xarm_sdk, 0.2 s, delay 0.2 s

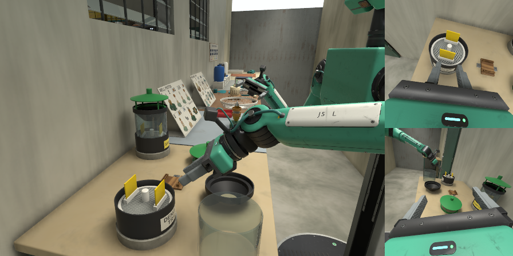R 438 -223 1112, 42 91 -7, 84 -36 40, 110. L 640 397 1010, 77 -5 -63, -7 -100 -1, 36. Base. Camera 567 873 1290, 12 -94 -32, -99 -12 -1
right.set_servo_cartesian([437.8, -222.6, 1111.9, 100.0, -65.9, 146.2])
right.set_gripper_position(850)
left.set_servo_cartesian([640.2, 396.7, 1009.6, -179.4, -50.9, -4.7])
left.set_gripper_position(280)
base.move(0.0, 0.0, 0.0)

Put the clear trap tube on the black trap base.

right.set_servo_cartesian([438.1, -222.5, 1111.9, 99.9, -65.8, 146.2])
left.set_servo_cartesian([562.0, 381.4, 1000.2, -179.6, -49.6, 13.0])
